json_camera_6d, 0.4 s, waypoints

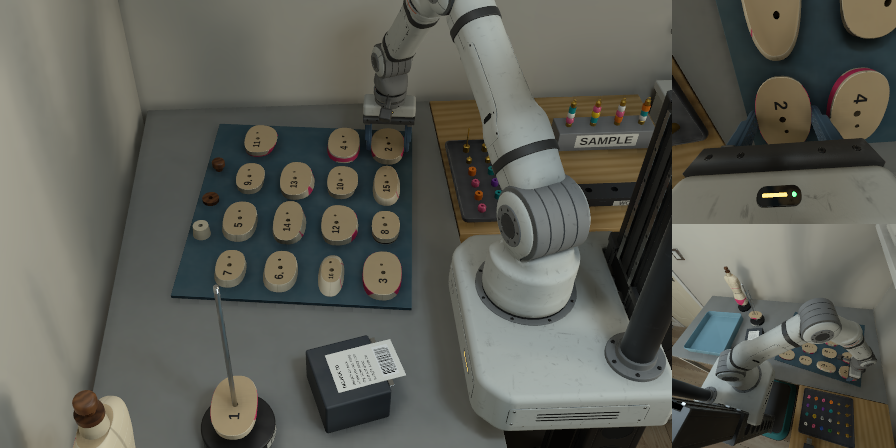R 115 -178 1803, 1 72 70, -100 -4 5, 72. Base. Camera 1153, 0 -72 -70
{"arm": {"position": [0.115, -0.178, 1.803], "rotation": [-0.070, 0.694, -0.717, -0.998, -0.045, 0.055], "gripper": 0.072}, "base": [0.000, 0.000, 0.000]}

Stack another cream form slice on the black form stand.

{"arm": {"position": [0.094, -0.193, 1.742], "rotation": [-0.119, 0.692, -0.712, -0.993, -0.079, 0.089], "gripper": 0.061}, "base": [0.000, 0.000, 0.000]}
